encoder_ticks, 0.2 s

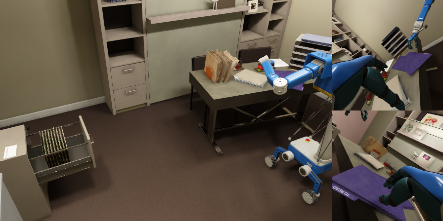R joints -4 72 -34 127 7 -14 57, 443 -200 450, 32 34 -89, 79 42 45, 29, tips 15 26 125, 21 67 126, 4 74 126. L joints 0 70 5 117 112 -57 -45, 468 270 613, 18 -33 -93, -45 81 -37, 96, tips 15 12 123, 21 -106 124, 4 -106 125. Torso joints 606. Base. Camera -1127 1982 1629, 76 -33 -56, -41 -91 -1
2005,2871,1663,3493,2125,1890,2699,29,15,26,125,21,67,126,4,74,126,2050,2843,2105,3375,3325,1398,1539,96,15,12,123,21,-106,124,4,-106,125,606,0,0,2048

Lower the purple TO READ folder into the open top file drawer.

1892,2805,1728,3458,2054,2058,2666,19,15,31,123,21,64,125,4,71,125,2050,2843,2104,3375,3325,1398,1539,96,15,12,123,21,-106,124,4,-106,125,606,0,0,2048
